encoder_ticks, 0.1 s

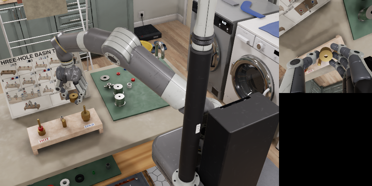R joints -55 45 -37 78 5 78 116, 607 341 167, 0 0 -100, -55 -83 0, 37, tips 0 -30 176, 30 24 178, 0 30 179, -30 24 178. Torso joints 814. Base. Camera -552 558 1054, 71 -35 -61, -45 -89 -2
1428,2559,1632,2935,2107,2936,3372,37,0,-30,176,30,24,178,0,30,179,-30,24,178,814,0,0,2048

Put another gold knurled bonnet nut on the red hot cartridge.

1391,2577,1636,2881,2093,2975,3413,21,0,-28,175,30,24,178,0,25,178,-30,25,178,814,0,0,2048
